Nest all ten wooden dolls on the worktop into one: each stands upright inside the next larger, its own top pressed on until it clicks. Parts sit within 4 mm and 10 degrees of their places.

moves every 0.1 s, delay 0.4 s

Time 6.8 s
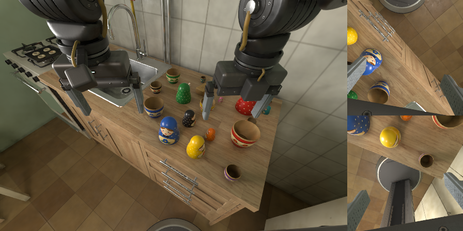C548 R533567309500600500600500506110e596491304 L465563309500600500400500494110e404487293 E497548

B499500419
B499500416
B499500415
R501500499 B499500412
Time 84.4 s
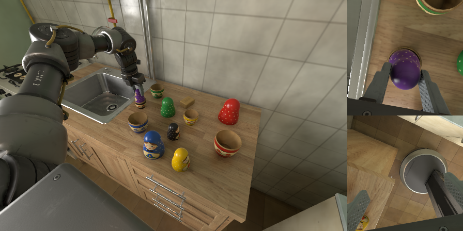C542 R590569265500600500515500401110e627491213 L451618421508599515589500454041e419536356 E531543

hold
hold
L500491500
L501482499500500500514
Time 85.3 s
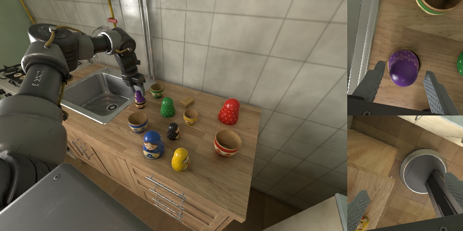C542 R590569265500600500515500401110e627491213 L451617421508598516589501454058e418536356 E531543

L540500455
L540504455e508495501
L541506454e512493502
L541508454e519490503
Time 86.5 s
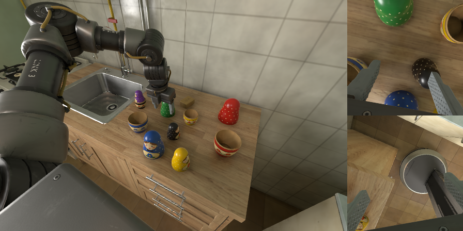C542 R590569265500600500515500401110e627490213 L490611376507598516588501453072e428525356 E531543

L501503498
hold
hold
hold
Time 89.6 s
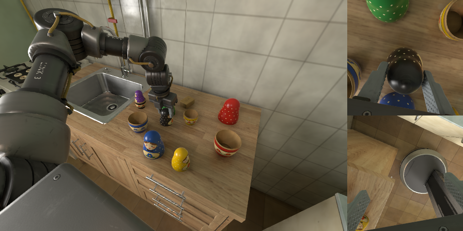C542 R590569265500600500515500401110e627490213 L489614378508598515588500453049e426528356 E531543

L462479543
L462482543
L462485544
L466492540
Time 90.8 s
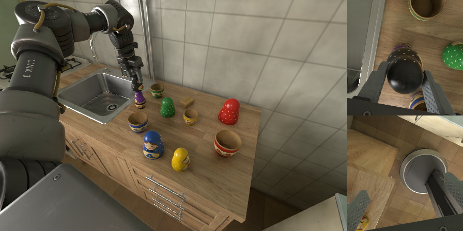C542 R590569265500600500515500401110e627491213 L451598421508599515588500453049e421525354 E531543

L500507498
L500516495e493504499
L500529495
L500536498
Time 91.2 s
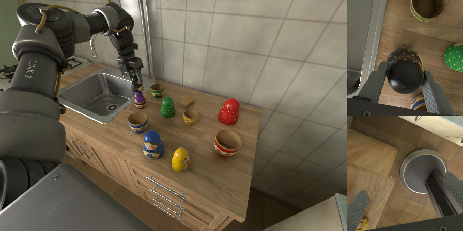C542 R590569265500600500515500401110e627491213 L451599421508598515588500453049e421526354 E531543

L500536499
L500529500e496522505
L500520500e497518504
L500515499e498511502
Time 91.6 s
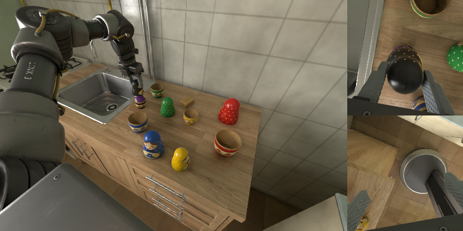C542 R590569265500600500515500401110e627490213 L451606420508599515588500453049e419527354 E531543

L500508500
hold
hold
hold
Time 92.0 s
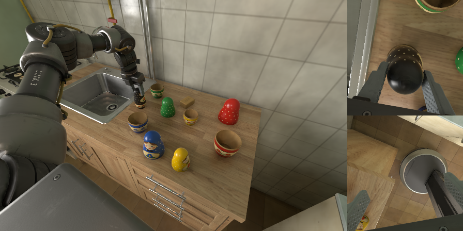C542 R590569265500600500515500401110e627491213 L451617420508599515588500453049e418535356 E531543

hold
hold
L500499500
L500495500
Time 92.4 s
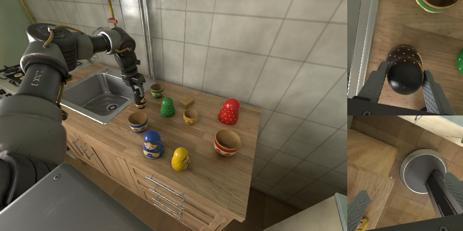C542 R590569265500600500515500401110e627491213 L451617420507598516588501453049e417536356 E531543

L500491500
L500489499
L500491499
hold
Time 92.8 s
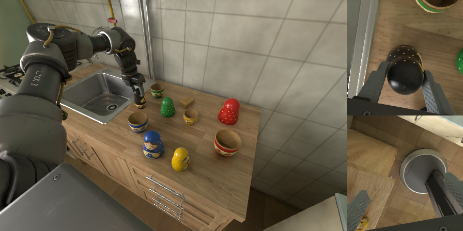C542 R590569265500600500515500401110e627491213 L451617420508598516588500453049e417536356 E531543

hold
hold
hold
hold
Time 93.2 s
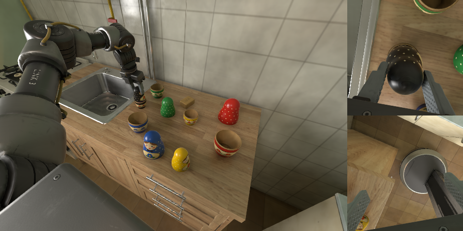C542 R590569265500600500515500401110e627490213 L451614420508598516588500453049e417534356 E531543

hold
L500499499
hold
hold
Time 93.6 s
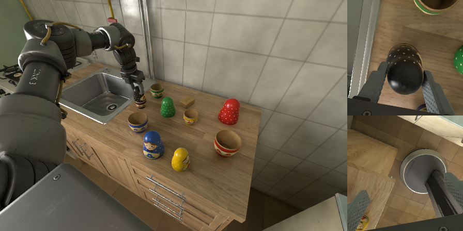C542 R590569265500600500515500401110e627490213 L451614420508598515588500453049e418534355 E531543

L500502502497500502500
L501503505494500503500
L503505504495500503500
L503507503
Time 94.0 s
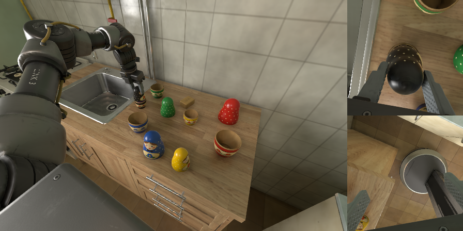C542 R590569265500600500515500401110e627490213 L451614420508598515588500453049e417534355 E531543

L500510500
L498510499
hold
hold
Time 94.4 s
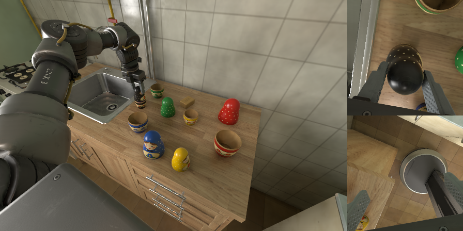C542 R590569265500600500515500401110e627490213 L451615421505599510588500453049e425535358 E531543

hold
hold
L499503500
hold
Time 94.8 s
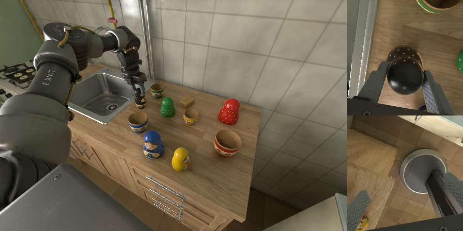C542 R590569265500600500515500401110e627491213 L451618422506599510588500453049e425536359 E531543

L499501500
L499497500
L500493500
L500489500
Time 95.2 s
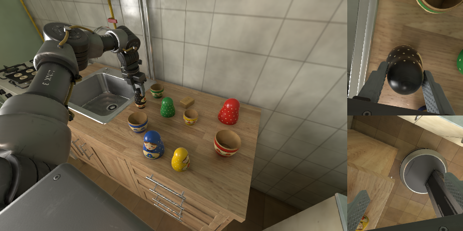C542 R590569265500600500515500401110e627491213 L451618422505599510588500453049e425536358 E531543

L500490499
L500494499
hold
hold
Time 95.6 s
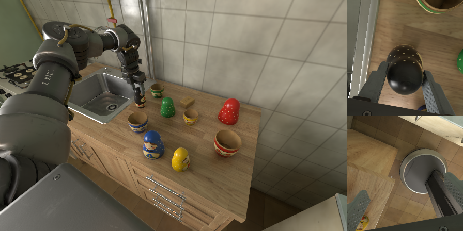C542 R590569265500600500515500401110e627490212 L451616421505599510588500453049e425536358 E531543

hold
L500499500
hold
hold
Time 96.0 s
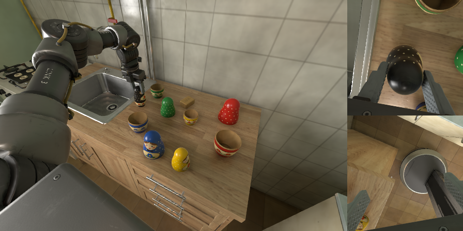C542 R590569265500600500515500401110e627490213 L451614421505599510588500453049e426534358 E531543

hold
L500499500
hold
hold
L501490499
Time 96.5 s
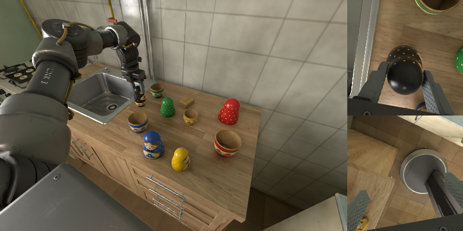C542 R590569265500600500515500401110e627490213 L451614421505599510588500453049e426534358 E531543

L503480498
L510467495
L518460491
L530456486
L539458482e517470493
L545466478e519471493
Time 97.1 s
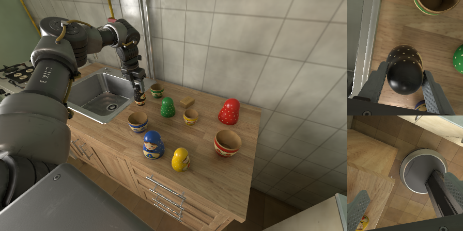C542 R590569265500600500515500401110e627490213 L452611421505599510588500453049e426532357 E531543

L549472477e523471492
L551479476e524478493
L553483475e527483495
L555489474499500499500e529485494
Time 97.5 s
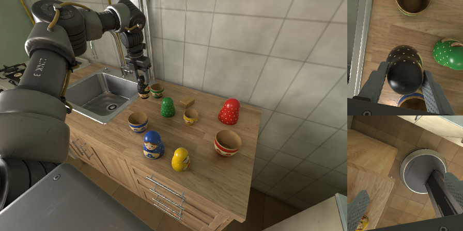C542 R590569265500600500515500401110e627490213 L460597418505599510588500453049e430523355 E531543

L555493474e531487494
L556498474
L555503474
L553511475
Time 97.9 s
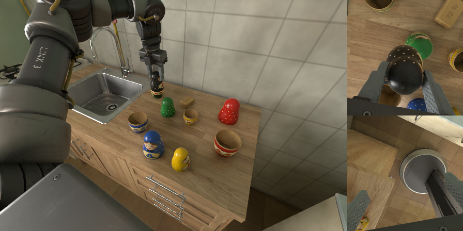C542 R590569265500600500515500401110e627491213 L479587409505599510589501453049e439514353 E531543

L550518477
L540525481
L529528487
L515526493
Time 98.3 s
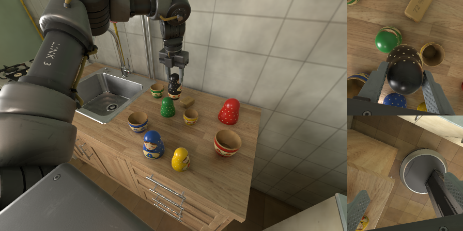C542 R590569265500600500515500401110e627490213 L503585397505599510589500454049e452510351 E531543

L506519497
L501510499
hold
hold
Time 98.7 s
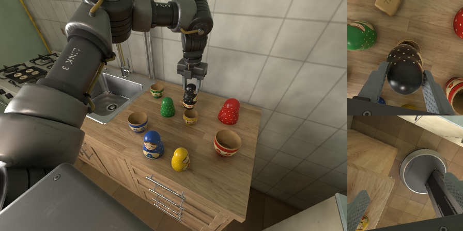C542 R590569265500600500515500401110e626490213 L519594390505599510589500454049e463515352 E531543

L500499499
hold
hold
hold
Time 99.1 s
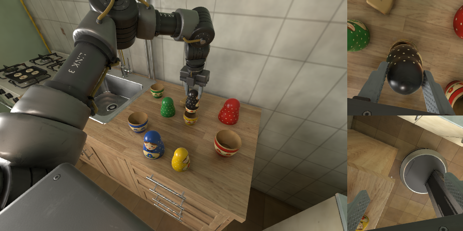C542 R590569265500600500515500401110e627490213 L522599389505599510589500454049e465518353 E531543

L499506500
L499514499
L499524499
L499529500
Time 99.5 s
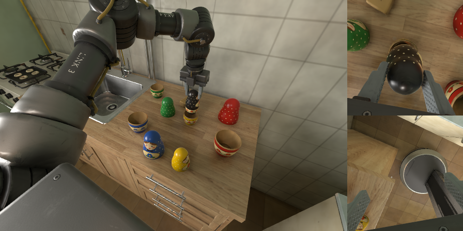C542 R590569265500600500515500401110e627490213 L521599389505599510589500453049e464518353 E531543

L500529501
L500525500
L500519499501500500500
L500513499501500500516e502504501
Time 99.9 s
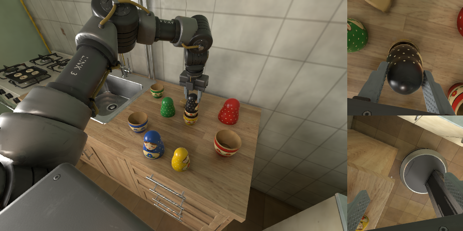C542 R590569265500600500515500401110e627490213 L521605389505599510588500453049e464521354 E531543

L499507499
L500502500
hold
hold
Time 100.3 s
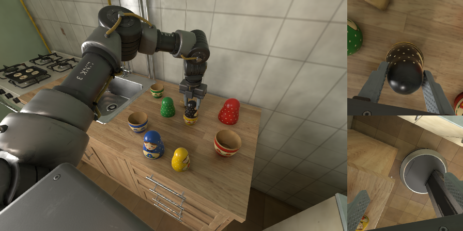C542 R590569265500600500515500401110e627490213 L521615389505599510588500453049e464527356 E531543

hold
hold
hold
L500500500
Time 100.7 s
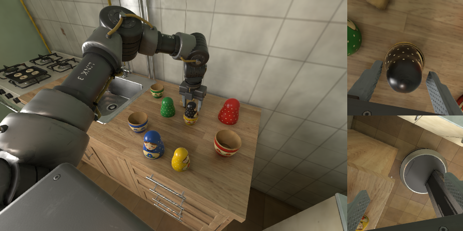C542 R590569265500600500515500401110e627490213 L521616389505599510589500453065e465528357 E531543

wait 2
L500492500
L499483498500499500514
L498473491502495499500
L496470480503490499500
L492479465506483498500
L489493453509476497500e485483496
